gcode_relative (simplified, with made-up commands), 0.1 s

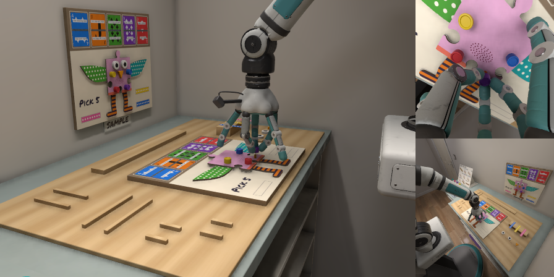R 452 -25 60, 0 0 -100, -26 -97 0, 14, tips 0 -15 147, 89 -29 146, 10 12 147, -9 12 147, -95 -31 143. Base. Camera 174 867 336, 40 -88 -27, -91 -42 0

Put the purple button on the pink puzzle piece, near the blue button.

G91 G1 X-0.2 Y-0.7 Z-0.5 A0.0 B0.0 C0.0 S0.5
